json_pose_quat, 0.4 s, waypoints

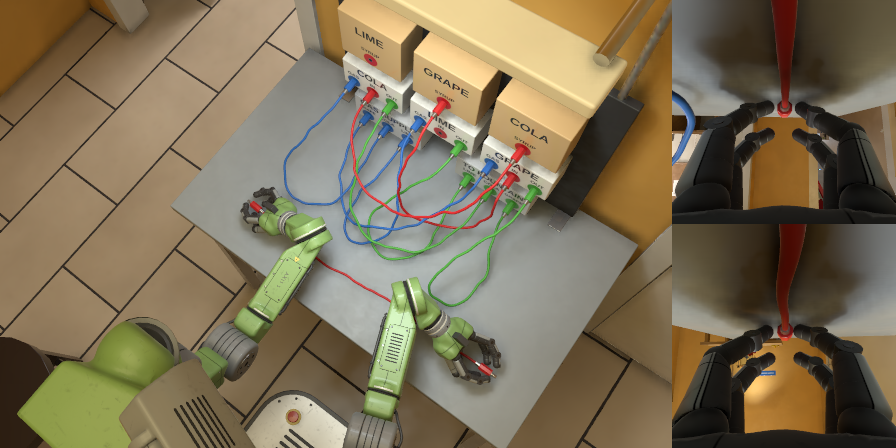R 491 -251 28, -1 -83 -55, 100 -1 0, 22, tips 19 -19 147, 18 19 147, -18 19 146, -18 -19 147. L 497 422 27, 5 83 -56, -100 6 0, 22, tips 18 19 146, 18 -19 146, -18 -19 147, -18 18 147. Base. Camera 179 -243 1571, 24 28 -93, 60 -79 -9
{"right": {"position": [0.491, -0.251, 0.028], "rotation": [0.332, 0.626, 0.621, -0.335], "gripper": 0.022, "thumb": [0.019, -0.019, 0.147], "index": [0.018, 0.019, 0.147], "middle": [-0.018, 0.019, 0.146], "ring": [-0.018, -0.019, 0.147]}, "left": {"position": [0.497, 0.422, 0.027], "rotation": [0.343, -0.605, 0.643, 0.321], "gripper": 0.022, "thumb": [0.018, 0.019, 0.146], "index": [0.018, -0.019, 0.146], "middle": [-0.018, -0.019, 0.147], "ring": [-0.018, 0.018, 0.147]}, "base": [0.000, 0.000, 0.000]}

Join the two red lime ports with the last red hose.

{"right": {"position": [0.491, -0.250, 0.026], "rotation": [0.331, 0.627, 0.621, -0.334], "gripper": 0.001, "thumb": [0.019, -0.014, 0.147], "index": [0.018, 0.013, 0.147], "middle": [-0.018, 0.014, 0.146], "ring": [-0.018, -0.014, 0.147]}, "left": {"position": [0.498, 0.421, 0.025], "rotation": [0.342, -0.605, 0.644, 0.321], "gripper": 0.014, "thumb": [0.018, 0.015, 0.146], "index": [0.018, -0.015, 0.146], "middle": [-0.018, -0.014, 0.147], "ring": [-0.018, 0.013, 0.147]}}
